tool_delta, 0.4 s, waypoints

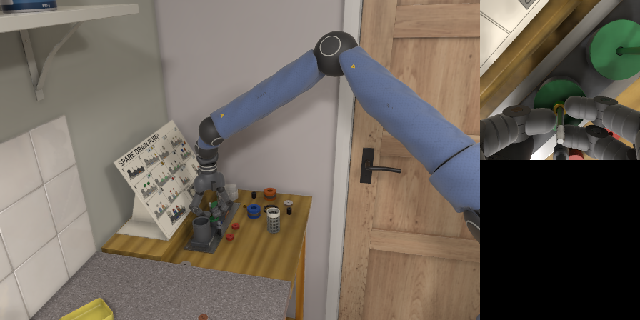R -132 740 1198, -1 100 0, 90 1 44, 4, tips 0 -15 159, 15 14 161, -15 9 159. Base. Camera 795, -2 40 92, 100 4 0

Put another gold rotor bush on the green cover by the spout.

R500500500500499499515t500494500i500506500m500511501 B500500500
